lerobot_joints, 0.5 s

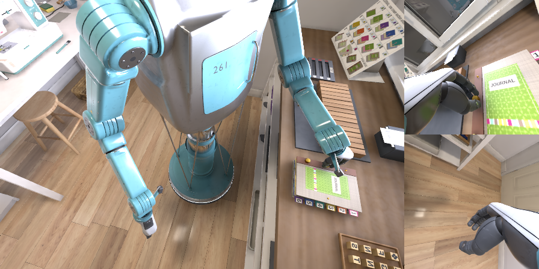R joints -22 18 7 79 2 -48 7, 144 -444 619, -51 -20 -84, 86 -24 -46, 40, tips 15 19 125, 21 74 125, 4 75 126. L joints 31 9 -40 76 -13 -96 95, 498 202 811, 0 0 -100, -47 -88 0, 10, tips 16 -35 125, 24 -59 126, 6 -60 126. Torso joints 381. Base. Camera 396 -347 1464, -41 37 -84, 67 74 0
{"right_j1.pos": -22.5, "right_j2.pos": 18.2, "right_j3.pos": 6.9, "right_j4.pos": 79.4, "right_j5.pos": 1.7, "right_j6.pos": -47.7, "right_j7.pos": 6.8, "right_grip.pos": 42, "right_thumb_x.pos": 14.9, "right_thumb_y.pos": 19.4, "right_thumb_z.pos": 124.6, "right_index_x.pos": 21.1, "right_index_y.pos": 74.2, "right_index_z.pos": 125.3, "right_middle_x.pos": 4.1, "right_middle_y.pos": 74.5, "right_middle_z.pos": 125.6, "left_j1.pos": 31.2, "left_j2.pos": 9.3, "left_j3.pos": -40.3, "left_j4.pos": 76.3, "left_j5.pos": -12.9, "left_j6.pos": -96.2, "left_j7.pos": 95.0, "left_grip.pos": 10, "left_thumb_x.pos": 15.7, "left_thumb_y.pos": -34.6, "left_thumb_z.pos": 124.6, "left_index_x.pos": 24.2, "left_index_y.pos": -58.7, "left_index_z.pos": 125.7, "left_middle_x.pos": 6.1, "left_middle_y.pos": -60.2, "left_middle_z.pos": 125.7, "t1.pos": 381.2, "forward.pos": 0.0, "left.pos": 0.0, "turn_left.pos": 0.0}

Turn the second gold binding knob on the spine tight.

{"right_j1.pos": -22.4, "right_j2.pos": 18.2, "right_j3.pos": 6.9, "right_j4.pos": 79.2, "right_j5.pos": 1.7, "right_j6.pos": -47.6, "right_j7.pos": 6.8, "right_grip.pos": 42, "right_thumb_x.pos": 14.9, "right_thumb_y.pos": 18.8, "right_thumb_z.pos": 124.9, "right_index_x.pos": 21.1, "right_index_y.pos": 73.9, "right_index_z.pos": 126.0, "right_middle_x.pos": 4.2, "right_middle_y.pos": 74.7, "right_middle_z.pos": 125.6, "left_j1.pos": 29.6, "left_j2.pos": 33.2, "left_j3.pos": -50.8, "left_j4.pos": 92.4, "left_j5.pos": 11.5, "left_j6.pos": -60.2, "left_j7.pos": 52.9, "left_grip.pos": 0, "left_thumb_x.pos": 16.0, "left_thumb_y.pos": -45.3, "left_thumb_z.pos": 121.5, "left_index_x.pos": 23.3, "left_index_y.pos": -54.1, "left_index_z.pos": 124.4, "left_middle_x.pos": 6.2, "left_middle_y.pos": -53.7, "left_middle_z.pos": 123.2, "t1.pos": 381.7, "forward.pos": 0.0, "left.pos": -0.1, "turn_left.pos": 0.0}
